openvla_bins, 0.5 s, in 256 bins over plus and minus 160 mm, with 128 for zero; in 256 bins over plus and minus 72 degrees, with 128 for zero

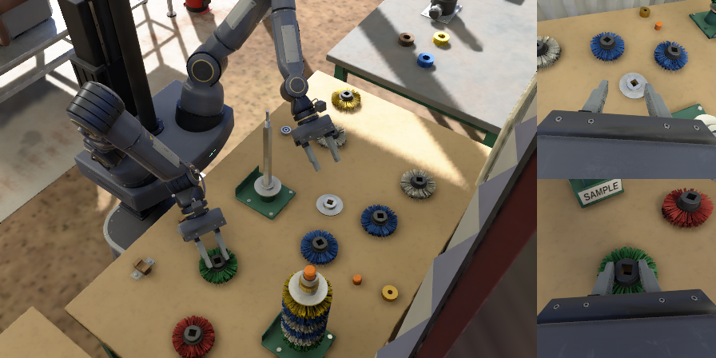R -131 204 1306, 39 92 4, -87 38 -32, 37. L 161 -47 1420, 41 91 3, -86 39 -33, 55. Base. Camera 1894, 0 -64 -77

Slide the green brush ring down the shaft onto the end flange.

130 106 107 128 127 128 57 128 128 128 128 128 128 128 128 128 128
